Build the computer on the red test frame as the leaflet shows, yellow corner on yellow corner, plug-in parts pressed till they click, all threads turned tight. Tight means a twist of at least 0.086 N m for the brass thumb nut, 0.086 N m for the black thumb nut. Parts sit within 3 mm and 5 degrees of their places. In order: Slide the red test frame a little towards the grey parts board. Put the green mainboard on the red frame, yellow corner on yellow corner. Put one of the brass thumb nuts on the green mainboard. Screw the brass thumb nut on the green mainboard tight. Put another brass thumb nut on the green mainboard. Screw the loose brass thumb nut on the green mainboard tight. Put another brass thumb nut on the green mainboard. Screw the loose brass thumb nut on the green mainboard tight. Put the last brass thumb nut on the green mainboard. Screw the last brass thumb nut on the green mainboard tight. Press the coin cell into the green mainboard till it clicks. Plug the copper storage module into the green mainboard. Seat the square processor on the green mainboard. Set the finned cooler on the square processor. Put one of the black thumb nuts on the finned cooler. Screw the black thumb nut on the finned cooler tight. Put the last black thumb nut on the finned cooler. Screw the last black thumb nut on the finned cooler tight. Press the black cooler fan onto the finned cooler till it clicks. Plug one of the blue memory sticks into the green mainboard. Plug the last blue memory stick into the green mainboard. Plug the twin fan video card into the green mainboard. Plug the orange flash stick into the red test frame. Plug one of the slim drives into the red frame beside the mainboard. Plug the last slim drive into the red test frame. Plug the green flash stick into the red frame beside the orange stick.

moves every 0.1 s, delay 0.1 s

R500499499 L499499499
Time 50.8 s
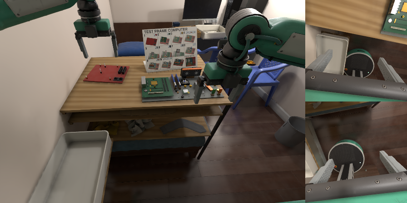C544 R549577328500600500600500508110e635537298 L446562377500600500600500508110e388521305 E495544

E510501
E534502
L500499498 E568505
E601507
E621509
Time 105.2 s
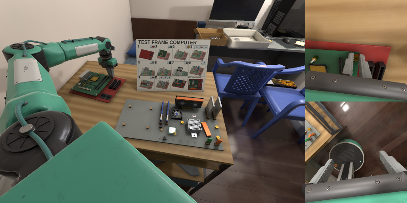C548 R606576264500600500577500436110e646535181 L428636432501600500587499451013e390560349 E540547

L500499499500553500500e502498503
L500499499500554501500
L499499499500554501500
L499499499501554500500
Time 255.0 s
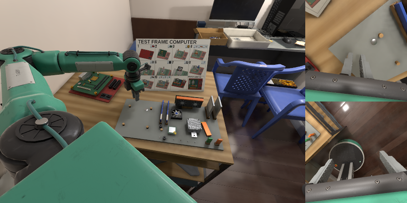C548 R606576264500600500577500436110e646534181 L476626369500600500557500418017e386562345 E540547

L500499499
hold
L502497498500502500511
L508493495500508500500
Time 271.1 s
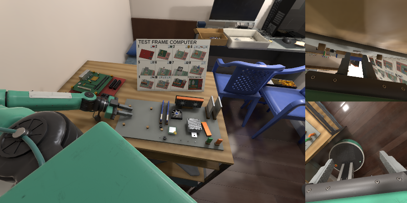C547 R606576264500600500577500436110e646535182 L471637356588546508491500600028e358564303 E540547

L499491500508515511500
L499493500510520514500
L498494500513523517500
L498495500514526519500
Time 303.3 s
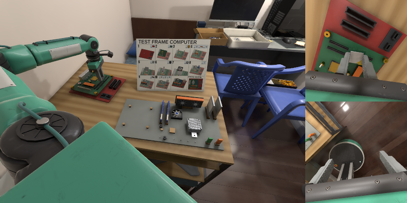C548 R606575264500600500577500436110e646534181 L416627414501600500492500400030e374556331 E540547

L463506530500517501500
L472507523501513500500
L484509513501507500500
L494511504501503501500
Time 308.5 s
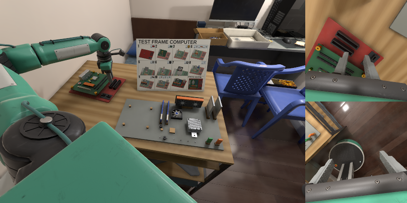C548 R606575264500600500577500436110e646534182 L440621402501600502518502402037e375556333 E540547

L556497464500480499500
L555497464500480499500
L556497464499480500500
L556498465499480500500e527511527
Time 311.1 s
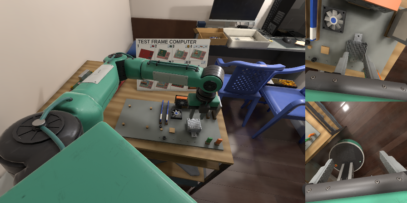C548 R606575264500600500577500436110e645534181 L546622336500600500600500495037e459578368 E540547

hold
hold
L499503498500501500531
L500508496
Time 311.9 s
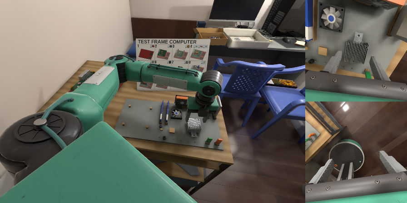C548 R606575264500600500577500436110e645534181 L546628334500600500600500494068e460582367 E540547

L499518500
L499514500
L499508499
L499504499
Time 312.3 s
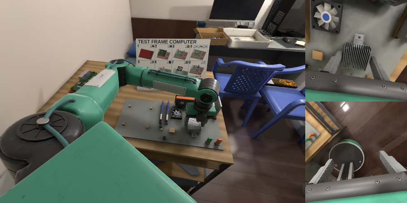C548 R606575264500600500577500436110e645534181 L546635334500600500600500494068e459585366 E540547

L499501499
hold
hold
L499499500500500500460
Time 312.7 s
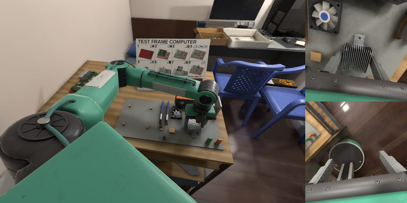C548 R606575264500600500577500436110e645534181 L546636334500600500600500494068e459585366 E540547

L499499500500500500460
L499499500500500500460
L499499499500500500490
L499499499500500500490
L499499499500500500490
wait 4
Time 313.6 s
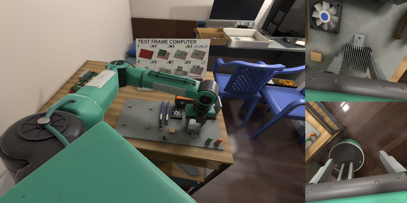C548 R606575264500600500577500436110e645534181 L546636334500600500600500494057e459585366 E540547

L498490500
L495482503
L484477510500501500500
L470478518500502500500e467484505
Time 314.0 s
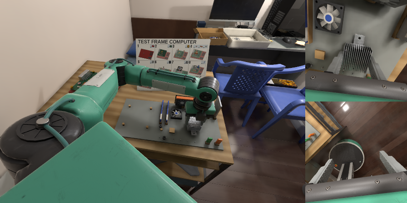C548 R606575264500600500577500436110e645534181 L544631336500600500600500493057e456583367 E540547

L456481527500502500500e451483503
L447484533500502500500e440483499
L443488535500502500500e435484494
L443490535500503500500
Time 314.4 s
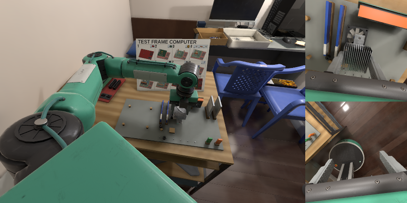C548 R606575264500600500577500436110e645534181 L527625347500600500600500490057e439577367 E540547

L444492535500503500500
L444493535500503501500
L443494535500503501500
L443494535500503500500
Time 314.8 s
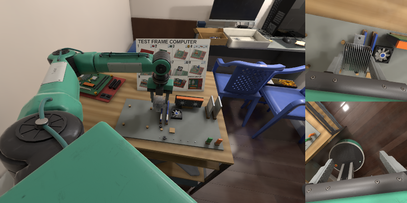C548 R606575264500600500577500436110e646534181 L503622362500600500599500486057e413571361 E540547

L443495535500502500500
L443496535501502500500
L443496535501503500500
L443496535501503501500
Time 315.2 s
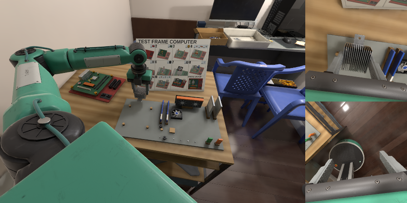C548 R606575264500600500577500436110e646534181 L476621379501600500598499481057e388563347 E540547

L443497535500503501500
L444497535
L444497535500502500500
L444498534501503500500
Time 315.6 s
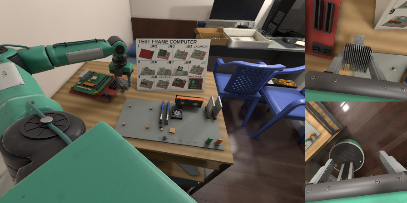C548 R606575264500600500577500436110e646534181 L456620392501600500598499478057e380559339 E540547

L443498535501503500500
L443498535501503500500
L444499534500503501500
L444500534501503501500
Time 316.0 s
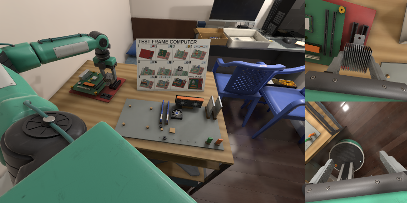C548 R606575264500600500577500436110e646534181 L432620407501600500597499474057e375555333 E540547

L445500534501503500500
L446501533
L454502528500502501500
L465504522
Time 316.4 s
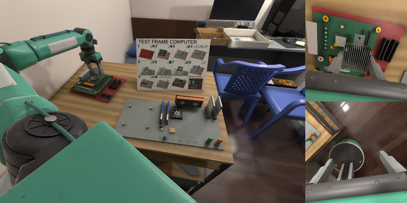C548 R606575264500600500577500436110e646534181 L409621421502600500596498471057e375555333 E540547

L480507513501501501500
L492509505
L499506500
hold
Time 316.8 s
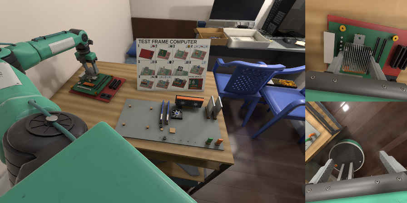C548 R606575264500600500577500436110e646534181 L401625426501600500595499469057e378557336 E540547

L501499498
hold
hold
L500500499500501500500
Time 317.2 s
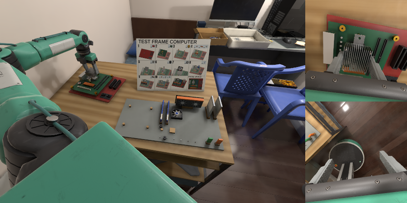C548 R606575264500600500577500436110e646534181 L401625426501600500595499469057e378557336 E540547

L500502499
L500503499
L500502499
L500502498
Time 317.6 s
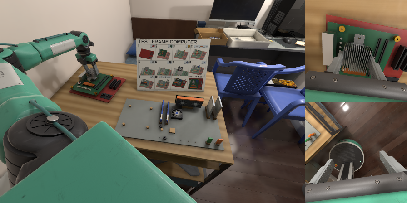C548 R606575264500600500577500436110e646534181 L401627426501600500595499468057e378558336 E540547

L500503498
L500503498
L500503499
L500502499
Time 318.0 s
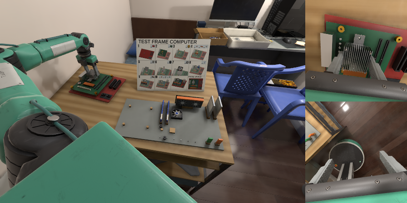C548 R606575264500600500577500436110e646534181 L401629426501600500595499468057e378558337 E540547

L500502499
L500502498
L501502498
L501501499
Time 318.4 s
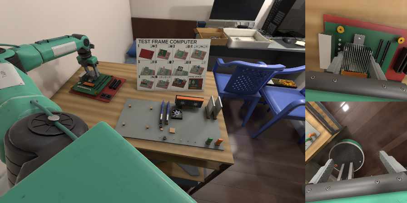C548 R606575264500600500577500436110e646534181 L401631426501600500595500468057e378558337 E540547

hold
hold
hold
L500500499500500500510
L500499499500500500509
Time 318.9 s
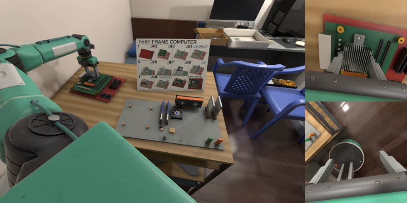C547 R606575264500600500577500436110e646534182 L401631427501600500595500468057e378558337 E540547

L500498499
hold
hold
hold
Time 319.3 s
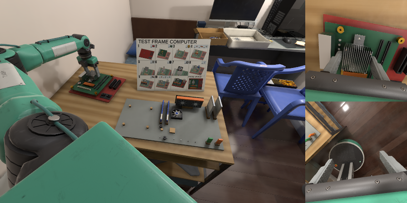C548 R606575264500600500577500436110e646534181 L401631426500600500595500468066e378558337 E540547

hold
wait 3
L501498497
hold
L501498498
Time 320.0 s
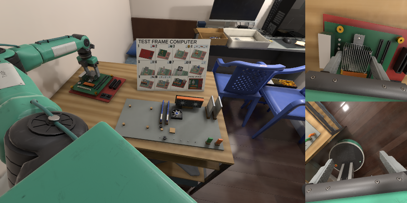C548 R606575264500600500577500436110e646534181 L401630426501600500595500468066e378558337 E540547

hold
hold
L500491499
L500485499
L500484498
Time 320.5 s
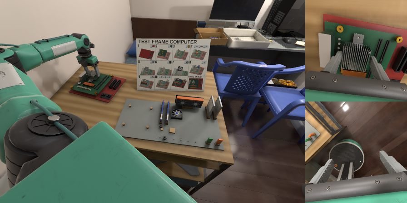C548 R606575264500600500577500436110e646534181 L401628426501600500595500468066e378558336 E540547

L500489498
L500494499
hold
hold
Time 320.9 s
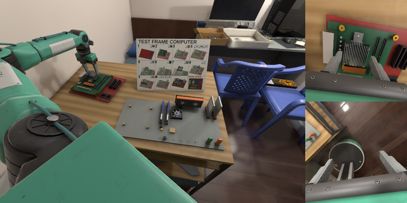C548 R606575264500600500577500436110e646534181 L401625426501600500595500468066e378557336 E540547

L503493496500500500460
L509488491500499500460
L520487481501497500467
L532490472501495500500
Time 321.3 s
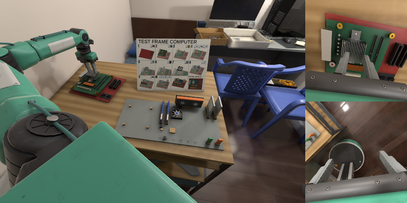C548 R606575264500600500577500436110e646534181 L404622424500600500595500469024e377556335 E540547

L541493464500494500500
L548495458499493499500
L551498455499493499500
L551499455500493500500
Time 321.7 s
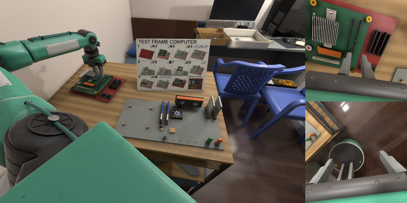C548 R606575264500600500577500436110e646534181 L422620409501600501598500478023e373553330 E540547

L551500456500493500500
L551500456499493499500
L551501456499493499500
L552502455500493499500
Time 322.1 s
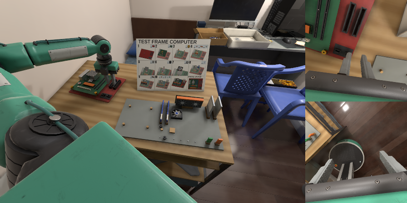C548 R606575264500600500577500436110e646534182 L442620391500600501599500488023e372552330 E540547

L552502455500492499500
L550502455499492500500
L551503456499493500500
L551504456500493500500
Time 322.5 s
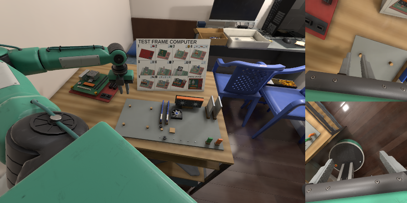C547 R606575264500600500577500436110e646534182 L466622371500600501600500500023e379558338 E540547

L551504456500493499500e530523529
L550505456499493499500e538522531
L550505456499493500500
L550506456500493500500
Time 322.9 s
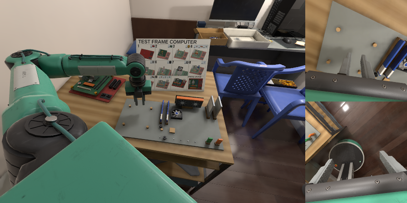C548 R606575264500600500577500436110e646534182 L485624355500600500600500509023e389566347 E540547

L547507459500493499500
L542508462500494499500
L532509471499495500500
L521509480500497500500
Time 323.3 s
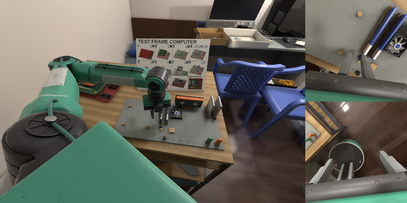C548 R606575264500600500577500436110e645534181 L503627339500600501598500519023e410577359 E540547

L510506490
hold
hold
L499499499
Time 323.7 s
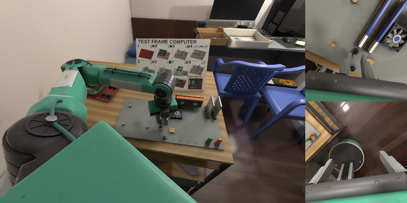C548 R606575264500600500577500436110e645534181 L507629336500600501598500521023e418582361 E540547

hold
hold
hold
L499500500
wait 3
L500506496499500500500
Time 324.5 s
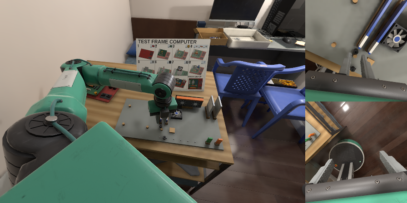C548 R606575264500600500577500436110e645534181 L507629336500600500598500520023e418582361 E540547

L500514493
L500517494
L500515497
L500512499
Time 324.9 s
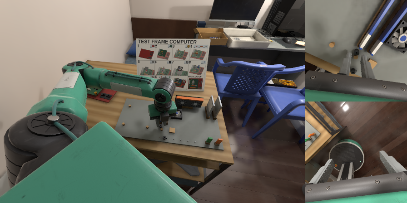C548 R606575264500600500577500436110e645534181 L508635334500600499598500520023e418584361 E540547

L499509499
L499505499
L499502499
hold
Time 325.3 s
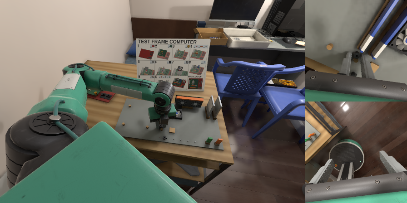C548 R606575264500600500577500436110e645534181 L508639334500600500598500521023e418586360 E540547

L500500499
hold
hold
L499499500500499500477
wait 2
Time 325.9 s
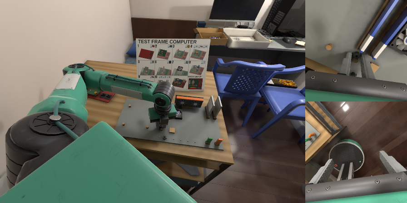C548 R606575264500600500577500436110e645534181 L508639334500600499598500521017e418586360 E540547

L500499499
hold
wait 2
L499489499
L499479500e501489504
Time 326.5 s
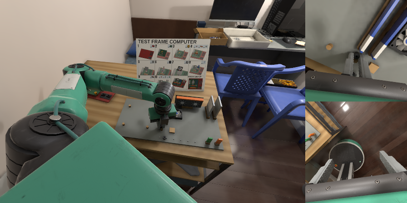C548 R606575264500600500577500436110e645534181 L508639334500600499598500521013e418586360 E540547

L496473503
L490474507
L476476516
L463479526500499500500
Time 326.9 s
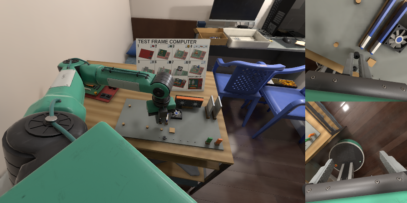C548 R606575264500600500577500436110e645534181 L505628336500600500598500521013e416581361 E540547

L454484533
L450487536500499500500
L448490537500498500500
L448492537
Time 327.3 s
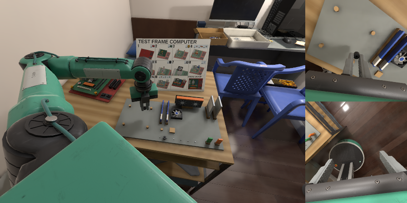C548 R606575264500600500577500436110e646534181 L486622350501600499597499523013e395569351 E540547

L448493538501499500500
L448493537501499500500
L448495537501498501500
L448496537
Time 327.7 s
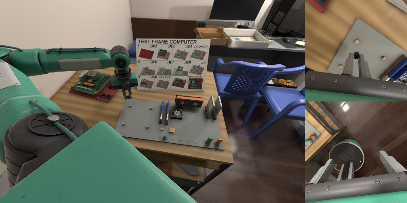C548 R606575264500600500577500436110e646534182 L464619366501600500597499525013e377557336 E540547

L448496537500499500500
L448497537500498500500e486490480
L448498537
L448498537
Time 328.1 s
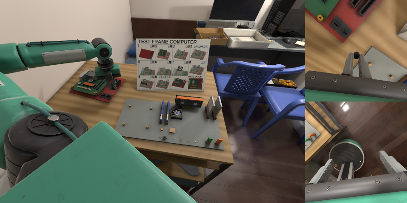C547 R606575264500600500577500436110e646534182 L442618382501600499596499527013e370550326 E540547

L448499537501499501500
L448499537501498501500
L449500536501498500500
L449501537
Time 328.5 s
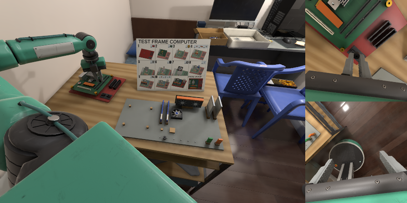C548 R606575264500600500577500436110e646534182 L421618398501600500596499529013e368547322 E540547

L452502534501499501500
L458503530501499501500
L469506522
L481509514
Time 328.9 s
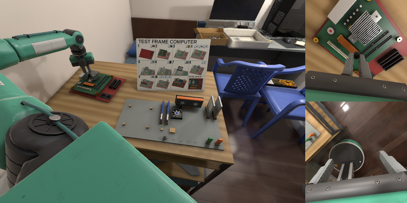C548 R606575264500600500577500436110e646534181 L401620412501600500595499530013e369548324 E540547

L492514506
L498516501
L501511499
L501503499500499500500
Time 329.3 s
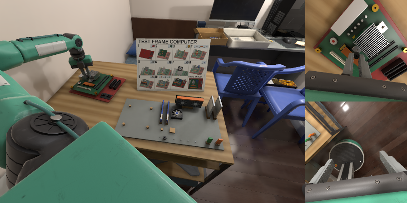C548 R606575264500600500577500436110e646534181 L398626415501600500595499530013e371550327 E540547

hold
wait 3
L501498498
hold
hold
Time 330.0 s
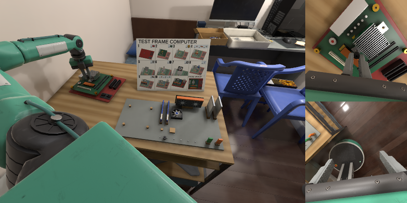C548 R606575264500600500577500436110e646534181 L398626415501600500595499531013e371550327 E540547

hold
L500500498
L500502498
L500503498
L500503499
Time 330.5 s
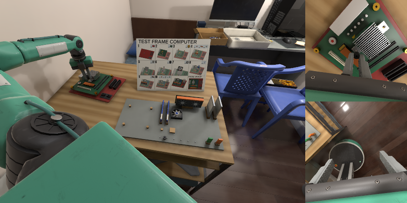C548 R606575264500600500577500436110e646534181 L398627414501600500595499531013e371550327 E540547

L500503499
L500503499
L500503498
L500503498
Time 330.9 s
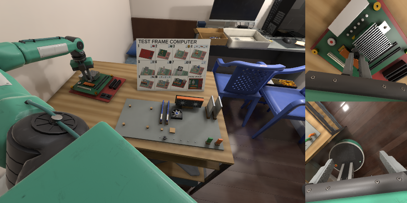C548 R606575264500600500577500436110e646534181 L398629415501600500595499531013e371550328 E540547

L500504498
L500506498
L501505498
L501501498
